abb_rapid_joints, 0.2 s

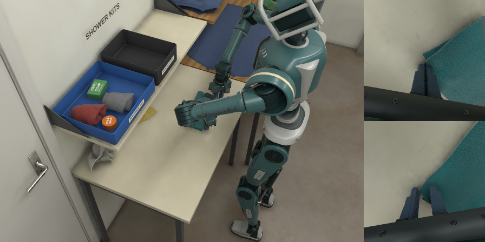R joints 71 33 -121 103 -121 52 -61, 350 -130 797, 3 7 -100, 57 82 7, 21. L joints 69 24 -121 103 -125 55 -40, 332 76 796, 5 -6 -100, 70 -71 8, 2. Torso joints 504. Base. Camera -87 1227 2255, 28 -59 -76, -91 -42 -1
T_ROB_R: MoveAbsJ [70.7,33.0,-120.8,102.8,-121.1,51.9,-60.6], vmax, fine, tool0;
T_ROB_R: g_MoveTo 20.7;
T_ROB_L: MoveAbsJ [69.4,24.2,-120.9,102.9,-125.4,55.4,-40.1], vmax, fine, tool0;
T_ROB_L: g_MoveTo 2.4;
Set_torso [504.2];
Set_base [0.0,0.0,0.0];

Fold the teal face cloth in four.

T_ROB_R: MoveAbsJ [70.4,32.5,-120.9,102.2,-121.2,52.2,-60.4], vmax, fine, tool0;
T_ROB_R: g_MoveTo 16.7;
T_ROB_L: MoveAbsJ [69.3,24.2,-121.0,102.5,-125.2,55.3,-40.2], vmax, fine, tool0;
T_ROB_L: g_MoveTo 3.6;
